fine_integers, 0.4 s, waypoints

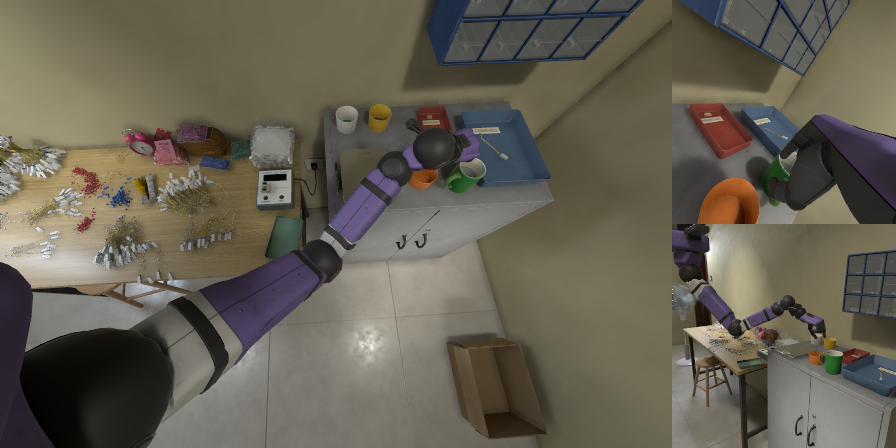R 546 435 306, 19 26 -95, 89 36 28, 13, tips 15 25 122, 15 70 123, 6 36 87, -9 31 78, -18 32 70. Base. Camera 205 56 813, 3 36 -93, 100 -8 0
54574,43488,30570,16939,25757,5031,1315,1499,2477,12232,1526,6982,12300,637,3602,8664,-870,3111,7813,-1836,3237,6989,0,0,0

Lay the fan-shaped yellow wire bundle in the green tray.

54520,43520,30548,16940,25756,5043,1326,1545,2466,12244,1566,6949,12244,640,3586,8704,-857,3079,7779,-1833,3241,6987,-12440,290,3
